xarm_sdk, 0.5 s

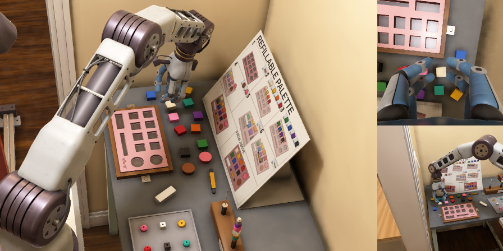R 673 529 63, -31 -4 -95, -13 99 0, 26, tips 18 -22 146, 18 20 145, -18 20 145, -18 -20 145. Base. Camera 373 -773 1401, 19 65 -74, 98 -21 6
arm.set_servo_cartesian([673.1, 528.5, 62.6, -180.0, -18.1, -172.8])
arm.set_gripper_position(175)
arm.move_thumb(18.4, -21.9, 145.7)
arm.move_index(18.4, 20.1, 145.2)
arm.move_middle(-18.4, 20.1, 145.2)
arm.move_ring(-18.4, -20.1, 145.2)
base.move(0.0, 0.0, 0.0)

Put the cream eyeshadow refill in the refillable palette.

arm.set_servo_cartesian([675.0, 531.1, 51.1, -180.5, -21.6, -171.7])
arm.set_gripper_position(218)
arm.move_thumb(18.4, -24.6, 146.8)
arm.move_index(18.4, 24.1, 147.0)
arm.move_middle(-18.4, 24.1, 147.0)
arm.move_ring(-18.4, -24.1, 147.0)
base.move(0.0, -0.1, 0.0)
